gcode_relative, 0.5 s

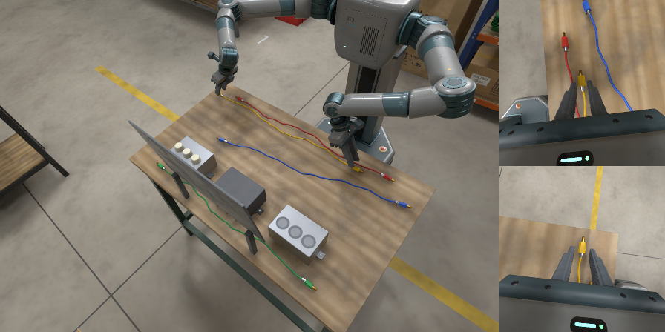R 577 -471 45, 0 -43 -90, -100 0 0, 34. L 577 263 45, 0 43 -90, 100 1 0, 24. Base. Camera 1301 514 1041, -37 -46 -81, -66 74 -11

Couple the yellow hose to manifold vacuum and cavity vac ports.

T1 G91 G1 X0.1 Y-5.8 Z-11.8
T2 G91 G1 X-0.6 Y5.1 Z-11.3
